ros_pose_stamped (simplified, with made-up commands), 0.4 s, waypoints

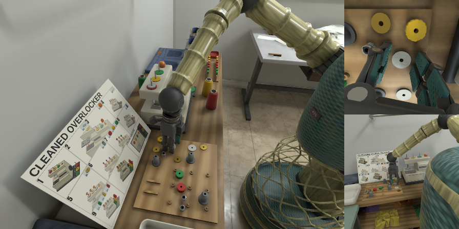R 776 92 17, 0 0 -100, -41 -91 0, 45. Base. Camera 750 582 617, 4 -75 -66, -100 -5 0
pose: {position: {x: 0.7764, y: 0.0917, z: 0.0175}, orientation: {x: 0.978, y: -0.208, z: -0.003, w: 0.000}}
gripper: {position: 0.0451}
base: {forward: 0.0000, left: 0.0000, turn_left: 0.000}

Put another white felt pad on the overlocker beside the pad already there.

pose: {position: {x: 0.7765, y: 0.0917, z: 0.0178}, orientation: {x: 0.978, y: -0.208, z: -0.002, w: 0.000}}
gripper: {position: 0.0281}
